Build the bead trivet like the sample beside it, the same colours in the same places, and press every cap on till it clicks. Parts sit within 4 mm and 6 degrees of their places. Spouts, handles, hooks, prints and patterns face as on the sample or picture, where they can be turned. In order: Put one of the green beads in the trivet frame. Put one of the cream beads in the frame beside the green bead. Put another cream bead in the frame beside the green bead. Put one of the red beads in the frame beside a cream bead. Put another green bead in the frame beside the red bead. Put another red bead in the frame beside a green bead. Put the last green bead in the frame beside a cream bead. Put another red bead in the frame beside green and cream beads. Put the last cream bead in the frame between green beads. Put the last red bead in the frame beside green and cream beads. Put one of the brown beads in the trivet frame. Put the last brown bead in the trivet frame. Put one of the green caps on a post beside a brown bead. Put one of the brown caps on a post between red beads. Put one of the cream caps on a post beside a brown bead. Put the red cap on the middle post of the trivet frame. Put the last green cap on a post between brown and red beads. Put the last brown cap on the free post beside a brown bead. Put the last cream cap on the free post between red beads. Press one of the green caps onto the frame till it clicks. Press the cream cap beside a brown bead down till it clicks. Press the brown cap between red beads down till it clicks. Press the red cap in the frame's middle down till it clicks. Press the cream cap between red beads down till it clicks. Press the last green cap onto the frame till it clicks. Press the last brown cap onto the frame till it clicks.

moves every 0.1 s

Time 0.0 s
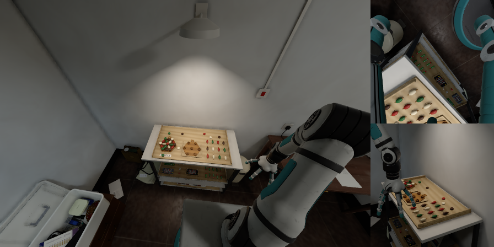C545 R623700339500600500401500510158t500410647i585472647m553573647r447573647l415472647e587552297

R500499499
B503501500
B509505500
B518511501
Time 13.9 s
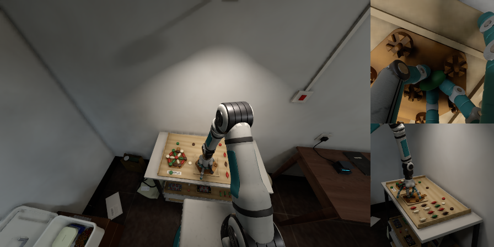C545 R537729360501600500422500562019t500482647i589471645m510514647r490514646l411471646e541570327

Rm500501500r499501500
Rt500500499m501501499
Rt500499500i502500499m501501500r499501500l498500499
R501498499t500499500m501501500
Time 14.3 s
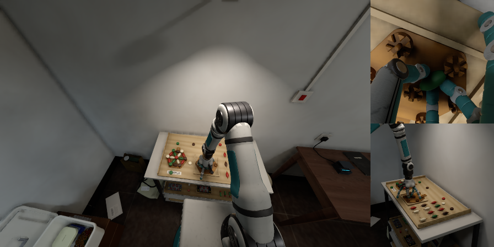C545 R537729360501600500422500562021t500481646i590471644m511516647r489515646l410471645e541570327

R501490499t500496500i503499499m503504500r497503500l497499499
R502481499t500493500i512496493m505506500r495506500l488496493
R508478497500498500500t500490500i515495491m506508500r493509500l484495489
R517480494499495500500t500491500i515495490m506508500r494509500l486495490
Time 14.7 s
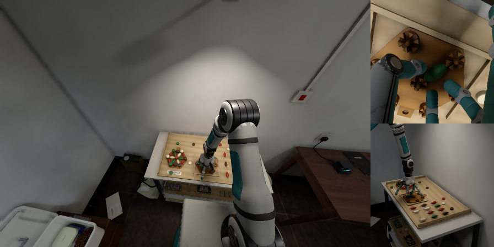C545 R538723360501600500421500562035t500474647i600468639m515521646r485520646l400468640e542564324

R528485491500492500500i511496491m504505500l490497492
R536490489500490500500i507497494l493497494
R543495486500488500500i505498496
R546497485500487500500l497499497
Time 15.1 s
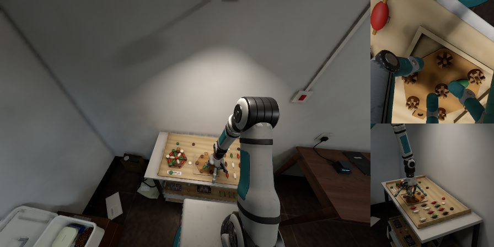C545 R553718355500600500413500549047t500468646i612463630m519526647r481526646l389464631e552560320

R548498485500486500500
R548499485500486500500
R548500485500486500500l499500499
R547501485500486499500
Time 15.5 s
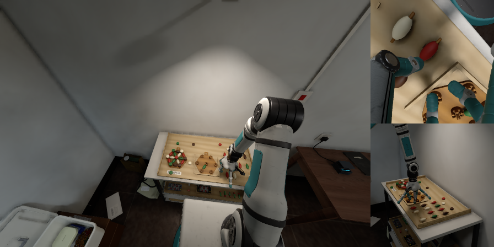C545 R573718350499600500405499530047t500468646i613463629m519526647r481526646l388464630e565559317

R544504485500487499500
R539507487500489499500
R530508490500491500500
R520507494500494500500
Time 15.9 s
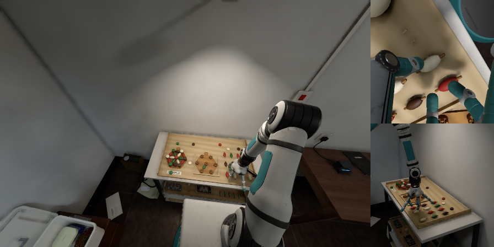C545 R591721344499600500401499512047t500468646i613463629m519526647r481526646l388464629e577561315

R510504496500497499500
R503500498
hold
hold
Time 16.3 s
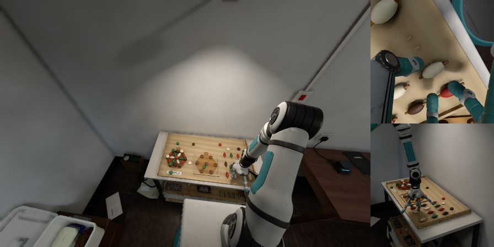C545 R592722344500600500401500511047t500468646i613463629m519526647r481526646l388464629e579562315

hold
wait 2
R499500500
hold
hold
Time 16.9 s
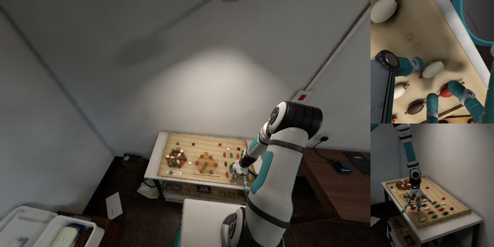C545 R592722344500600500401500511047t500468646i613463629m519526647r481526646l388464629e578562316

hold
R500508499t500503500m498497500r501498500
R499516499t500507500m496494500r503495500
R499517499t500510500m494492500r505492500
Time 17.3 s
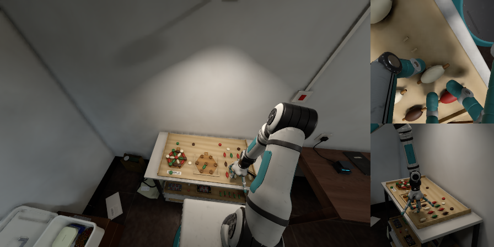C545 R592727344500600500401500511039t500473647i613463629m516522647r483523646l387464629e579565318

R500513499t500511500m493491500r507491500
R500508499t500511500m493491500r507491500
R500504499t500505500m497495500r503496500
Rt500504500m497496500r503496500
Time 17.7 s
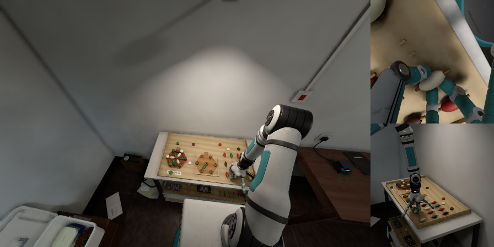C545 R592730344500600500401500511020t500483647i613463629m511515648r489516647l387464629e580569320

R500500499t500503499m498497498r501498499
Rt500507496i498501502m496494496r503495497l503501503
Rt500511494i495502505m494491494r505492495l506502505
R500498499t500511493i493503506r506492495l506502505
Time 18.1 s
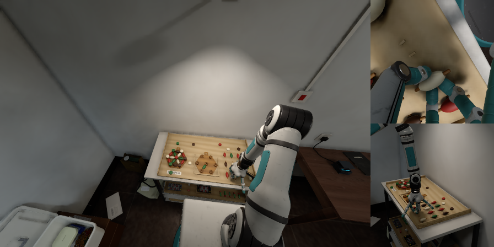C545 R592730344500600500401500511018t500484647i610464632m510514647r489514646l391465633e580569320

R500490499i493502506l506502505
R499481500500501500500t500510494i494502505l506502505
R493477502500505500500i494502505l506502504
R486478505500510500500l506502504
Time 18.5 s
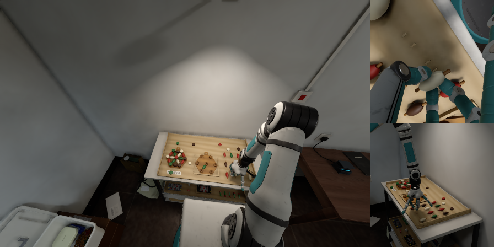C545 R589722345500600500401500516017t500484646i602467638m510514647r490515646l399467638e578563317

R476483509500518501500t500510495l507502504
R468488513500524501500l507502504
R463493515500529500500m495491495l507502504
R460496516500531500500l506502503
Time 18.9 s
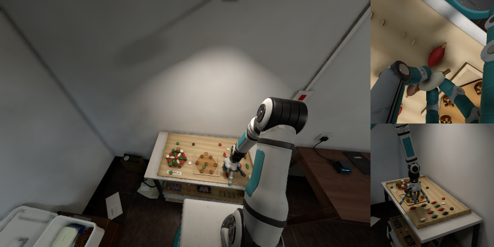C545 R575718351500600500414500551017t500484646i600468640m510514647r490514646l406470643e568559317

R458498516500532500500r505493496l505502503
R458499516500533501500
R458500516501533501500
R459500517501533501500
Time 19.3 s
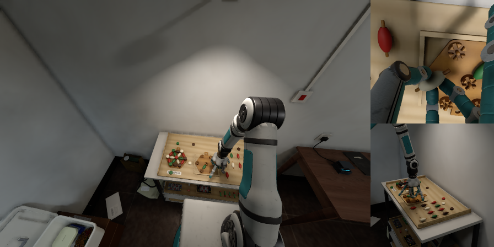C545 R559718357500600500443500582017t500484646i600468640m510514647r490514646l410471645e556560320

R459500517500532501500
R459500516500532501500
R462503515500530500500
R466505513500527500500
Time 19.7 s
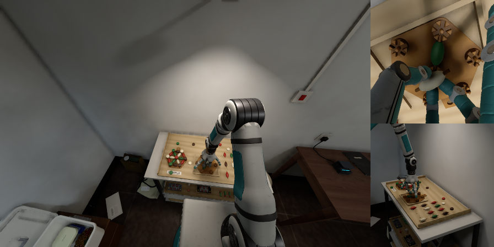C545 R540719365501600500492500600017t500484646i600468640m510514647r490515646l410471645e544563323

R474506510501521501500
R483505507501515501500
R492503503
R498500500500502501500
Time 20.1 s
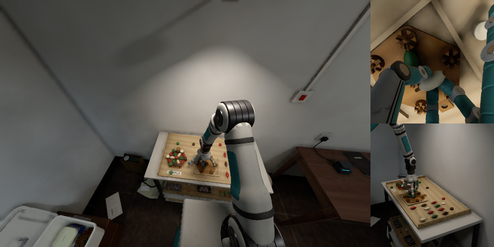C545 R533721368500600500510500599017t500484646i600468640m510514647r490514646l410471645e539566325

hold
hold
hold
Rr504492496l501500500
hold
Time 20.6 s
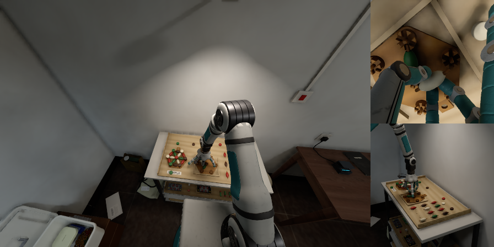C545 R533721368500600500511500599017t500484646i600468640m510514647r490514646l410471645e539566325

R502499499
hold
hold
hold
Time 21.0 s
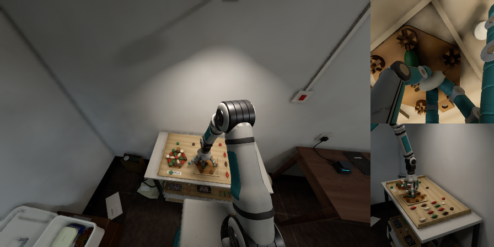C545 R533721368500600500511500599017t500484646i600468640m510514647r490514646l411471645e540566325

R501506500500502500500
R500513500500503500500
R500514500
R501511500501501500500
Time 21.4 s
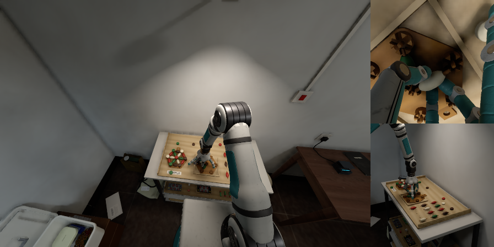C545 R533726368500600500513500599017t500484646i600468640m510514647r490514646l411471645e539570327

R501508499
R501505498
R500502499500500500500
hold
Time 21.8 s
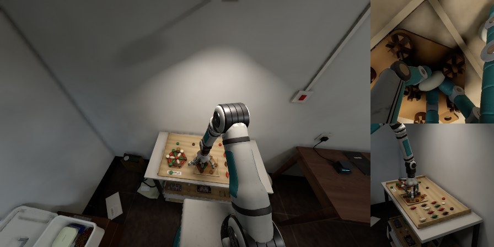C545 R533728368500600500514500599017t500484646i600468640m510514647r490514646l411471645e539572329

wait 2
R501500499t500505498m498495498r502496498
Rt500499500m500499500r500499500
Rm500501500r500501500
Rm500501500r499501500
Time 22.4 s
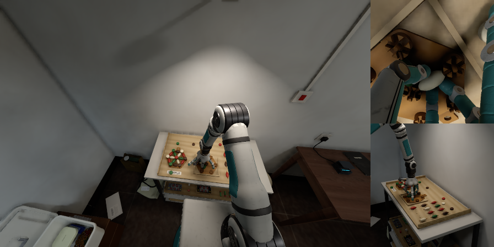C545 R533728368500600500514500599019t500482647i600468640m510514647r489515647l411471645e539572329

R501500499t500500499m501501500r499501500
Rt500499500m501501500r499501500
R501498499t500499500
R501490499t500496500i501500499m503503500r497503500l498499499
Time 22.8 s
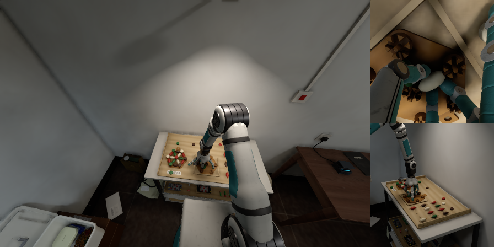C545 R533728368500600500514500599022t500481647i600468640m511516647r488516647l411471645e539572329

R502481499500501500500t500492500i506498495m505506500r496506500l488496494
R508478497500504500500t500490500i509497492m506508500r494509500l484495491
R516481494500508500500t500490500i509497493m506508500r494508500l485495490
R527486491500513500500t500494500i507497494r496505500l488496491
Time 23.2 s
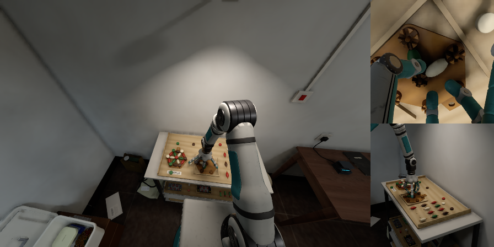C545 R536721367500600500520500598041t500471647i608465634m517523647r483524646l397467637e542565324

R536490488500518500500i505498496l491497493
R543494485500522500500l494498495
R547497484500523500500
R548498484500524500500
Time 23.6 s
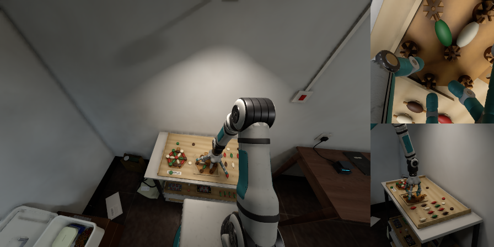C545 R554718362500600500549500587047t500468647i612463630m519526647r481526646l388464630e552561322

R548499484500524500500l499500499
R547500484500524499500
R547499484499524499500
R547499484499524500500
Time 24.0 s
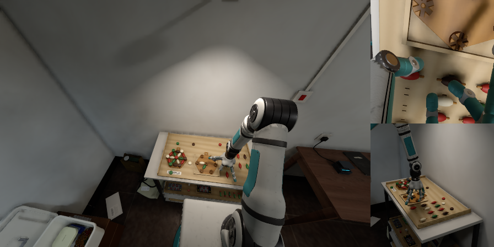C545 R574718355500600500577500564048t500468647i613463629m519526647r481526646l389464631e565560319

R548499484500524500500l498499498
R548500484500524499500
R547499484500524499500
R546500484500524499500
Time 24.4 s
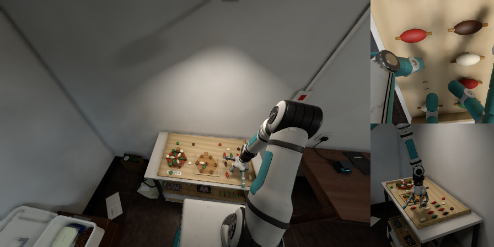C545 R595718349500600500595501532048t500468647i613463629m519526647r481526646l387463629e578561314

R546501485500523499500
R544504485500522500500
R539506487500520500500
R529508489500515499500
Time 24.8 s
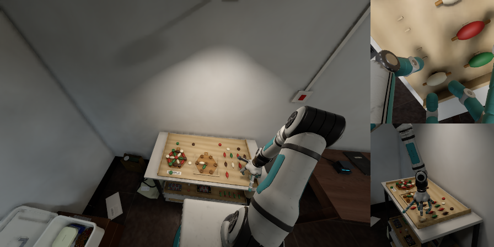C545 R612719343499600500600501502048t500468647i613463629m519526647r481526646l387463629e590564310

R520507493500510499500
R510504496500505499500
hold
hold
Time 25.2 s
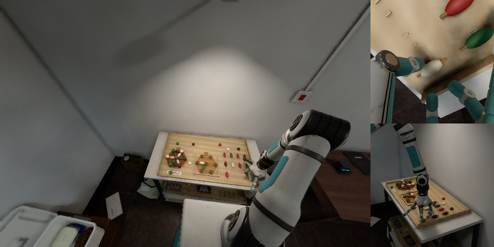C545 R619722341500600500599500489048t500468647i613463629m519526647r481526646l387463629e593566309

hold
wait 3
R499499499
hold
R499499500
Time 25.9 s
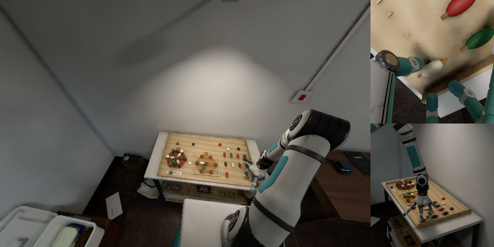C545 R619722341500600500599500489048t500468647i613463629m519526647r481526646l387463629e593566309

hold
hold
R499508499t500503500m497496500r502497500
R499516498t500507500m495494499r504495500
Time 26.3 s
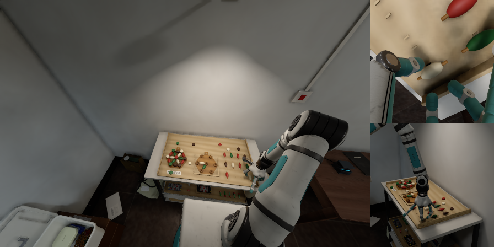C545 R619725341500600500599500489044t500470647i613463629m518524647r482525647l387463629e594567310

R500517499t500510500m494491499r506492500
R500513499t500511500m493491500r507491500
R500508499t500511500m494492500r507490500
R500504499t500503499m498498499r502497499l501500501
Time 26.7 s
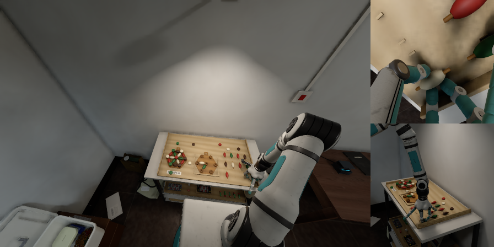C545 R619730341500600500599500489020t500483647i613463629m511515647r489515647l387463629e596572313

R500502499t500501500m499499500r501499500
Rt500504498m498497498r502497498
Rt500508496i498501502m496494497r505494497l502501502
R499499499t500511494i494502505m494491495r506491495l506502505
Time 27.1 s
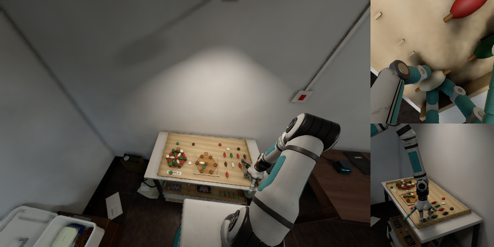C545 R619730341500600500599500489019t500483646i612463630m510514646r490514646l388463630e596572313

R499497499t500511494m494491495l507503506
R500489499i494502505l506502505
R498481500t500510495i494502505l506502505
R491477502500499500500i494502505l506502505
